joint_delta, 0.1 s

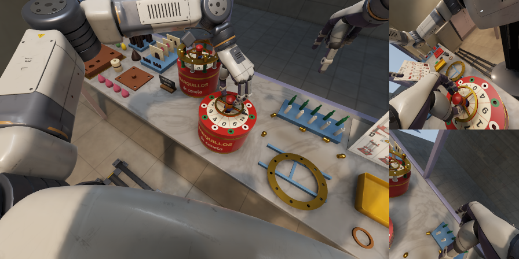R joints 85 44 -56 103 62 -98 48, 590 -208 311, 0 0 -100, 100 0 0, 70, tips 15 -11 123, 15 103 124, 7 44 74, -10 40 66, -21 39 60. L joints 99 27 -94 88 134 -71 -66, 478 0 211, -3 -4 -100, 52 86 -5, 34, tips 15 -22 125, 24 -71 126, 6 -71 125, -10 -40 66, -21 -39 60. Torso joints 632. Camera 118 18 550, 53 14 -84, 26 -97 0

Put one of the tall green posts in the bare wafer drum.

R478506488496469520519481t500511502i500484501m500500500r500500499l500500500 L525506500497518490509499t500500500i500500500m500500500r500500500l500500500 T501
